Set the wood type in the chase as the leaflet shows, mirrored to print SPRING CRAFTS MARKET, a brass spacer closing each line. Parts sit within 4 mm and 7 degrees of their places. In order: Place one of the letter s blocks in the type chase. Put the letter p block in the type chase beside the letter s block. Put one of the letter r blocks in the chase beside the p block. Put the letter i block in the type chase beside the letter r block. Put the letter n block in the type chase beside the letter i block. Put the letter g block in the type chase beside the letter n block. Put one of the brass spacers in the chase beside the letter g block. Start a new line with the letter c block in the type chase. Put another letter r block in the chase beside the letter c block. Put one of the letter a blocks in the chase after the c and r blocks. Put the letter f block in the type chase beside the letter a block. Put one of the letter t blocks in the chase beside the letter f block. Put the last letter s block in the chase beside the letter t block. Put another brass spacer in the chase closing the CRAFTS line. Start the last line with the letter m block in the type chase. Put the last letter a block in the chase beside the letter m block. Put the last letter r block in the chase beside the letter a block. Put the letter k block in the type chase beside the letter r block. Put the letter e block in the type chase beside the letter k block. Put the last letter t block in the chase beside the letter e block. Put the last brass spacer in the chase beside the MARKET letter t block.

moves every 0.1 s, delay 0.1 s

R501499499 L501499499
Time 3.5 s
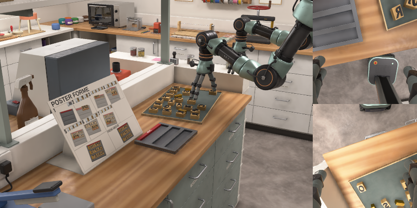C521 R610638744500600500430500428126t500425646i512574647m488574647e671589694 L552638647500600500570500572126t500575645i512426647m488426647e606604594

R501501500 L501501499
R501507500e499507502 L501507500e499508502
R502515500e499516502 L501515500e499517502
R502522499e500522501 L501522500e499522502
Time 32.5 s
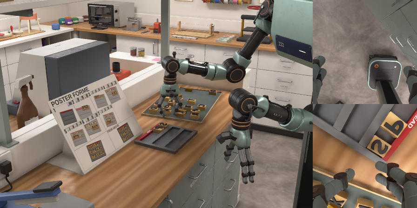C521 R516672674498600500400498496034t500474646i512525647m488525647e592626692 L566663528500600500471500596126t500575645i512426647m488426647e638629550

R520499532500542499500
R520499533500542500500
R519500532500542500500
R520500532500542500500
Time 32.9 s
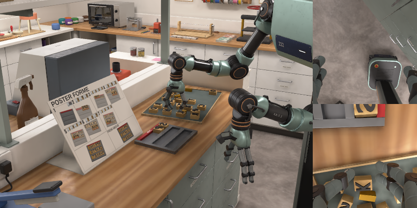C521 R524672687499600501416499554034t500474646i512525647m488525647e599626707 L566663528500600500471500596126t500575645i512426647m488426647e638629550

R520500532500542500500
R519499531500541500500
R519499532499542500500
R520500532499542500500
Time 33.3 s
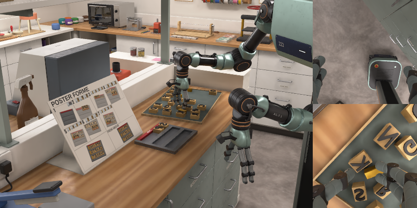C521 R532672701499600501462499592034t500474646i512525647m488525647e607621724 L566663528500600500471500596126t500575645i512426647m488426647e638629550

R519500531500540500500
R517499526500535499500
R513499520500528500500
R510499514500520500500
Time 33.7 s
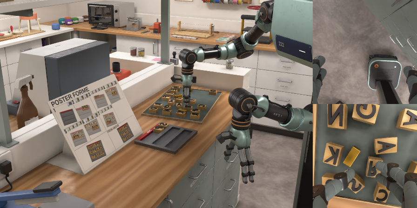C521 R539673713500600500515500599034t500474646i512526647m488525647e612609741 L566663528500600500471500596126t500575645i512426647m488426647e638629550

R507499509500513500500
R504499504500506500500
R502499501500502500500
hold
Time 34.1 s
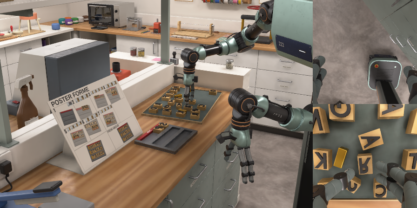C521 R541673716500600500531500595034t500474646i512526647m488525647e614603746 L566663528500600500471500596126t500575645i512426647m488426647e638629550

hold
R501505501500499500500t500498500i500501500m500501500
R501512501500498500500
R501516500
R501516500
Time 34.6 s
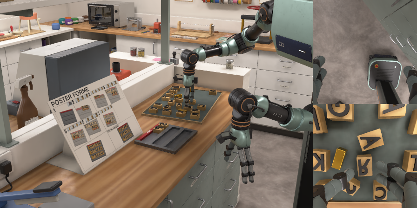C521 R541675716500600500531500595035t500473646i512526647m488526647e614605745 L566663528500600500471500596126t500575645i512426647m488426647e638629550

R501514500
R501510500
R502505500
hold
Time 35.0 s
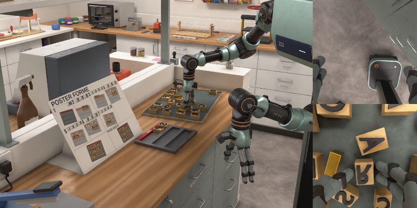C521 R541682717500600500530500595037t500472646i512526647m488526647e615610741 L566663528500600500471500596126t500575645i512426647m488426647e638629550

hold
hold
R501499500t500505500i500495500m500495500
R500500500t500506500i500494500m500494500
hold
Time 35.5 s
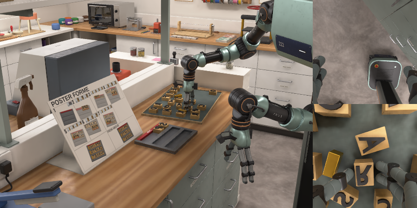C521 R541682717500600500530500595036t500473646i512526647m488526647e616610741 L566663528500600500471500596126t500575645i512426647m488426647e638629550

Rt500506500i500494500m500494500
Rt500502499i500498499m500498499
Rt500505498i500496498m500496498
R502497499t500509497i500493498m500494498
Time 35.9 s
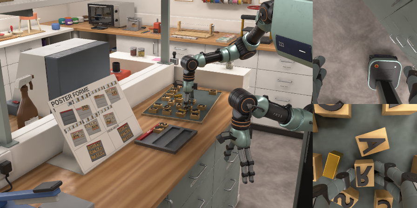C521 R541683717500600500530500595027t500477646i512521647m488521647e616610741 L566663528500600500471500596126t500575645i512426647m488426647e638629550

R502494499t500511496i500492497m500492497
R501489500i500492498m500492498
R501485500
R501482500
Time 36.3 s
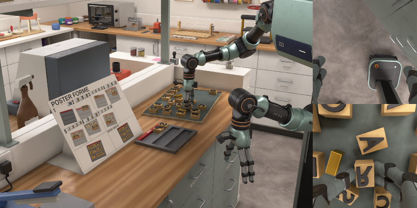C521 R541680716500600500530500596026t500478645i512521647m488521646e615609742 L566663528500600500471500596126t500575645i512426647m488426647e638629550

R501482499499499500500
R499485496499495500500
R496488491500490500500
R491492483500482500500
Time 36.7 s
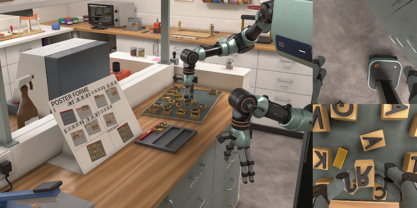C521 R540673716500600500525500597026t500478645i512521647m488521647e614604746 L566663528500600500471500596126t500575645i512426647m488426647e638629550

R487496475500474499500
R482499467500466498500
R478499461501459499500
R476499457501455499500
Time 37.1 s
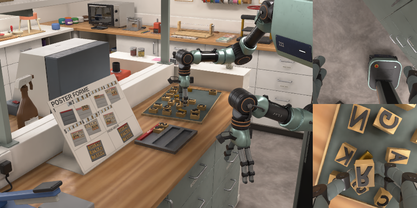C521 R535672706502600500491500600025t500478645i512521647m488521647e609615733 L566663528500600500471500596126t500575645i512426647m488426647e638629550

R477499457501455499500
R477499457501454499500
R477498457502453499500
R477498458502454499500
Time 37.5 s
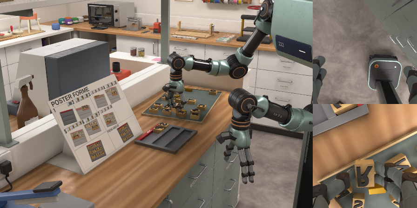C521 R523672686503600503426500567025t500478645i512521647m488521647e599626708 L566663528500600500471500596126t500575645i512426647m488426647e638629550

R477499457502453500500
R476499457502453501500
R477499458502454501500
R477499458502454501500
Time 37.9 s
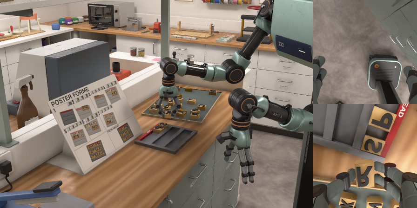C521 R512672668500600507400499506025t500478645i512521647m488521647e590625686 L566663528500600500471500596126t500575645i512426647m488426647e638629550

R477499458502454501500
R477498459501454501500
R479499461501456501500
R482499466501462502500
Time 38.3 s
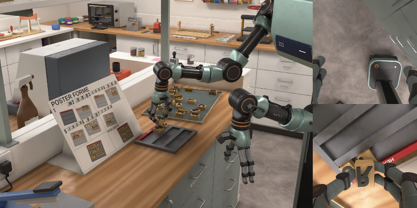C521 R502672650494600508418500443025t500479645i512521647m488521647e583619670 L566663528500600500471500596126t500575645i512426647m488426647e638629550

R485499472501469502500
R489498481500478501500
R494498488500486501500
R498499495500493501500
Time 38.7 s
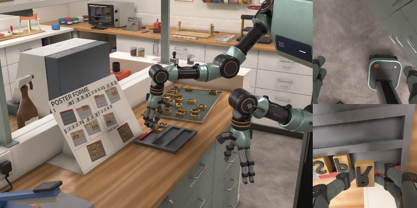C521 R495672639490599506447500415025t500479645i512521647m488521647e577613663 L566663528500600500471500596126t500575645i512426647m488426647e639629550

hold
hold
R501503502499500500500
R502507503498500499500
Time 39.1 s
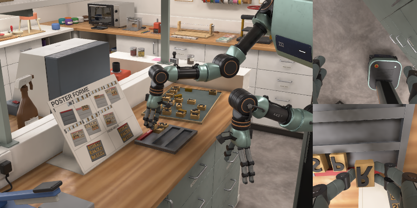C521 R495672638489599506451499413025t500479645i512521647m488521647e577612662 L566663528500600500471500596126t500575645i512426647m488426647e639629550

R502512503
R501514502
R501514501
R502512500
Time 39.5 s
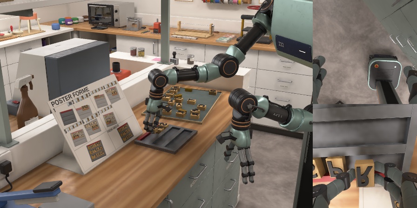C521 R495678639490599504451499413025t500479645i512521647m488521647e576612663 L566663528500600500471500596126t500575645i512426647m488426647e639629550

R503507500
R503502499499500499500
R501502500497500496500
R499503502495500492500
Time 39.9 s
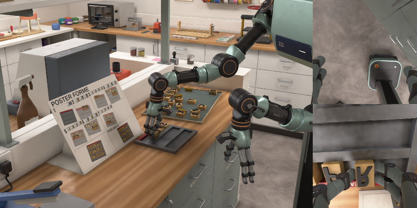C521 R495681639491600503451498413025t500478645i512521647m488521647e576611663 L566663528500600500471500596126t500575645i512426647m488426647e639629550

R501504505496500492500
R503503507497500495500
R506501509
R507499510
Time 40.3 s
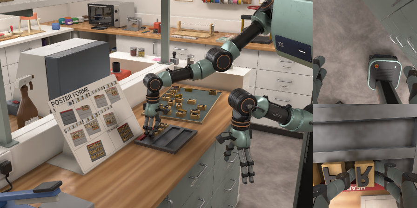C521 R495683640500600498451498413025t500479645i512521647m488521647e570605664 L566663528500600500471500596126t500575645i512426647m488426647e639629550

R507498509
R505499507
R503499504
hold
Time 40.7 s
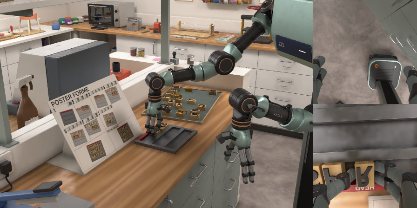C521 R498683644500600498451498413025t500479645i512521647m488521647e573610667 L566663528500600500471500596126t500575645i512426647m488426647e639629550

hold
hold
R502498501t500507498i500493498m500494498
Rt500502499i500498499m500498499
R501498501t500499500i500501500m500501500
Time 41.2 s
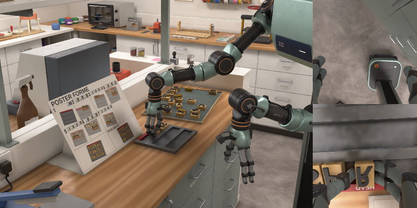C521 R498683644500600498451498413026t500478645i512521647m488521647e573610667 L566663528500600500471500596126t500575645i512426647m488426647e639629550

R501497501t500498500i500502500m500502500
R501495501t500497500i500504500m500504500
R501492500i500503500m500503500
R501485500
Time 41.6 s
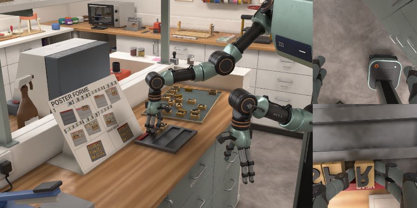C521 R498683644500600498451498413029t500476645i512523647m488523647e573610667 L566663528500600500471500596126t500575645i512426647m488426647e639629550

R502479501
R503479506
R503482513
R503490523500499500500
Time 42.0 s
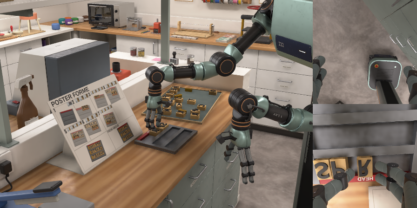C521 R498675644500600498451498413034t500474645i512525647m488525647e575612668 L566663528500600500471500596126t500575645i512426647m488426647e639629550

R504497532500498499500
R505499545501498499500
R506499553501497500500
R507499559500497500500
